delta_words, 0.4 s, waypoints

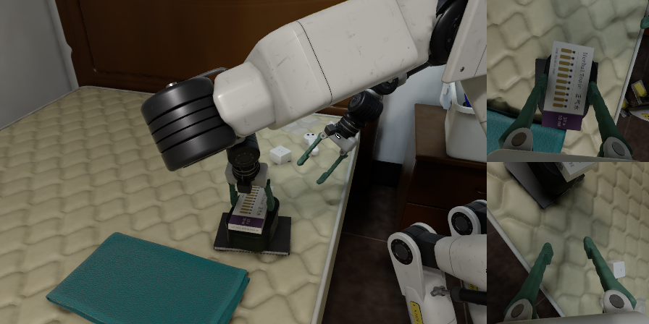R 195 664 999, -56 83 -3, -66 -42 63, 68. L 8 651 832, 9 92 37, 97 0 -24, 86. Camera 772, -1 53 85, 100 3 0

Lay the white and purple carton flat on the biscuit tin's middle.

R right 0 L down 1 tipaway 0 open 22
